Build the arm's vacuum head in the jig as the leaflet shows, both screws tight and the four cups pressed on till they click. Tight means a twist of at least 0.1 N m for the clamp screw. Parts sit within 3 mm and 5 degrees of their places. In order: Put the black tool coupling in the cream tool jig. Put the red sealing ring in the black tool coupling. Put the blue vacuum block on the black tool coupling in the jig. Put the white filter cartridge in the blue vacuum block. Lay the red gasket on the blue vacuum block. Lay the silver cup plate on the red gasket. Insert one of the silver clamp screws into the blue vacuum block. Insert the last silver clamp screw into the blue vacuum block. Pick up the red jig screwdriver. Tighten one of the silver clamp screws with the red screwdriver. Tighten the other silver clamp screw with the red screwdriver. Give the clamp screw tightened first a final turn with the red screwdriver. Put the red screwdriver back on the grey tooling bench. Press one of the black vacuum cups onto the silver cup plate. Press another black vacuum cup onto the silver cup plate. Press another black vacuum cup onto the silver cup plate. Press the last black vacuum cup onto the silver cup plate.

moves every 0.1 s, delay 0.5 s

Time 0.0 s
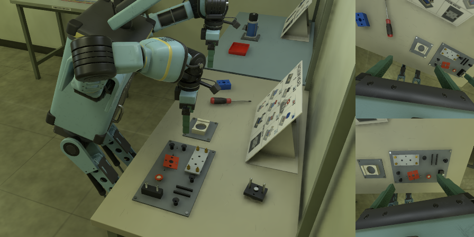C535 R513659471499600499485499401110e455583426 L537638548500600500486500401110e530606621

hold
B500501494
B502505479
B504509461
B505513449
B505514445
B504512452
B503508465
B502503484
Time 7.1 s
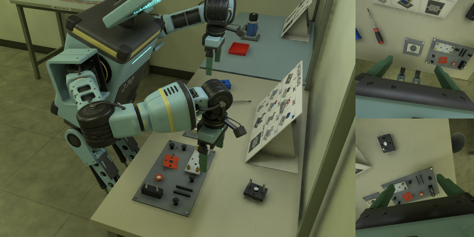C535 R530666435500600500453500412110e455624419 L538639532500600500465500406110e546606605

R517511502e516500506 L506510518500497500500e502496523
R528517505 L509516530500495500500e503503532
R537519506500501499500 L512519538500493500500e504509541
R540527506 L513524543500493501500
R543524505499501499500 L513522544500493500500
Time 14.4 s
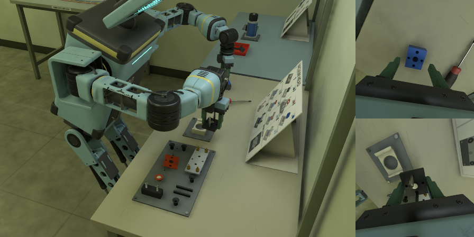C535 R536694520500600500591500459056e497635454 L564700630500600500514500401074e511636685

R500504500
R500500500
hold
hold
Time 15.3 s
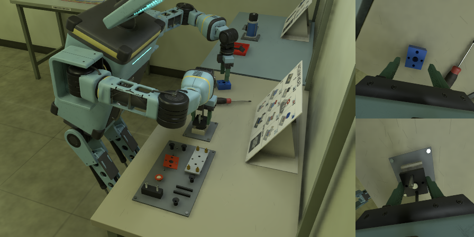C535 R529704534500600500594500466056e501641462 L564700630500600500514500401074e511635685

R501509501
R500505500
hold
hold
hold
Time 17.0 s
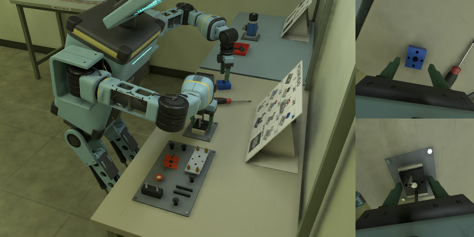C535 R530709534500600502594500467068e500644462 L564700630500600500514500401074e511635685

R483474471
R475488458500500500475e475491459
R473497453e470494457
R472501451
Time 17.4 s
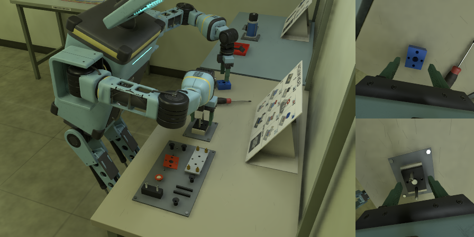C535 R530700534500600501594500467068e500637462 L564700630500600500514500401074e511636685

R471503452499500501500
R471501452
R471502451499501501500
R472502451e450498467
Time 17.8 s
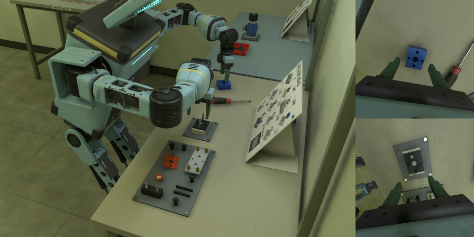C535 R522690521501600502594500466057e491632445 L564700630500600500514500401074e511635685

R472502452499500500500
R472502452
R472504452
R473510455
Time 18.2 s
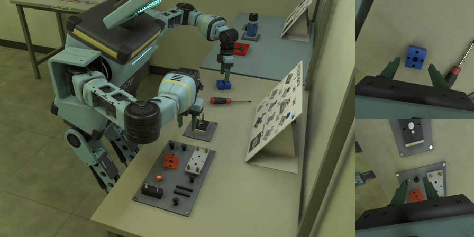C535 R510691500500600501594500466043e473633427 L564700630500600500514500401074e511635685

R476520460
R483525471499500500500
R492524485
R498517495
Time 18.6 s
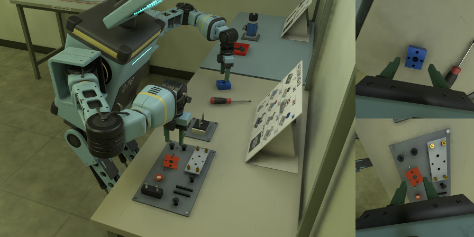C535 R498692478500600501594500466043e448634415 L564700630500600500514500401074e511635685

R500508500e501500500
Re502497500
hold
R500500500
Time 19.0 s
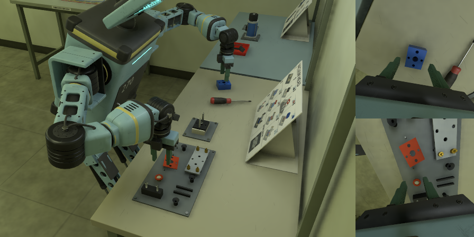C535 R490700463500600501594500466043e431637412 L564700630500600500514500401074e511635685

hold
hold
hold
R498502494
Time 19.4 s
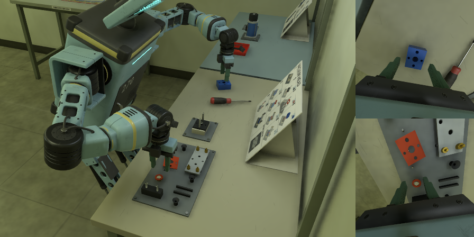C535 R490703463500600500594500466043e431637412 L564700630500600500514500401074e511635685

R497506488499501500500
R496512488
R497516492
R499515496
R500510498
R500505500
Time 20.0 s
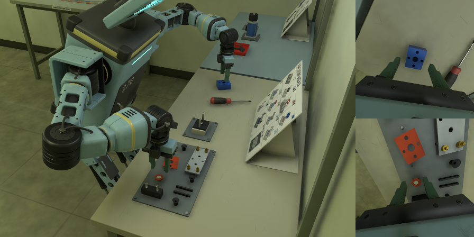C535 R489705460500600500594500465043e429637412 L564700630500600500514500401074e511635685

hold
hold
R500500500500500501460
R500500500500500501460
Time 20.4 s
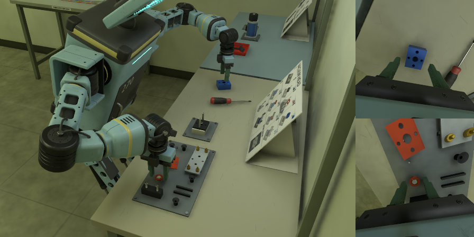C535 R488710458500600500594500465043e428639412 L564700630500600500514500401074e511635685

R500500500500500500463
hold
hold
hold
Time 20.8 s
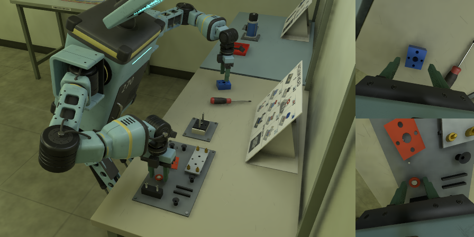C535 R488711458499600500594500465037e428639412 L564700630500600500514500401074e511635685

R500490500
R501479501
R504466506
R508460514
R515465527e533487502
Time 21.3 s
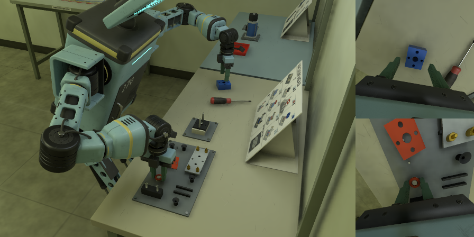C535 R488711458499600500594500465028e428639412 L564700630500600500514500401074e511635685

R521477539e548488505
R525487545e558493511
R527493547501499500500e559496516
R527497548e558498521
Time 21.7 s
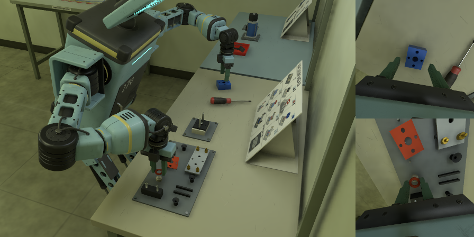C535 R489700460500600500594500465028e430636412 L564700630500600500514500401074e511635685

R527497548e556498526
R526498547e552499530
R527498548501500500500e548499532
R527497548
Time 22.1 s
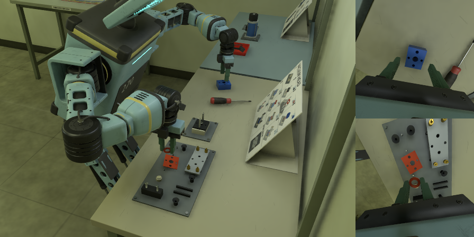C535 R498691477499600499594500465028e454632417 L564700630500600500514500401074e511636685

R527497547
R526497547
R526499547
R526502545e529500543
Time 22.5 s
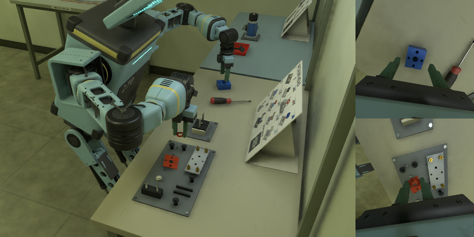C535 R510689498500600499594500466028e477631431 L564700630500600500514500401074e511635685

R524506541e524501540
R516512526
R507516512
R502510503
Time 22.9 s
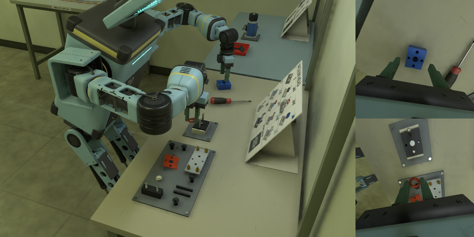C535 R521688519499600499594500466028e494632450 L564700630500600500514500401074e511635685

R500504500
hold
hold
hold
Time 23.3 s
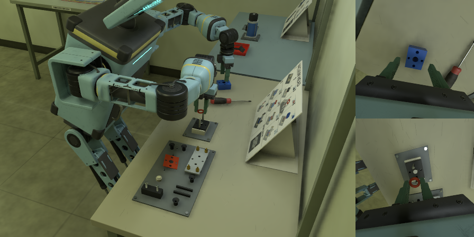C535 R529692534500600499594500466028e501634462 L564700630500600500514500401074e511636685

hold
hold
R501506499
R502512499500500501500
R501515499
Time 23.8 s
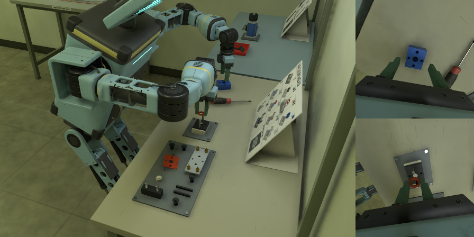C535 R529694534500600500594500466028e501634462 L564700630500600500514500401074e511636685

R500515500
R500515500
R500514500
R499512500
R499509500
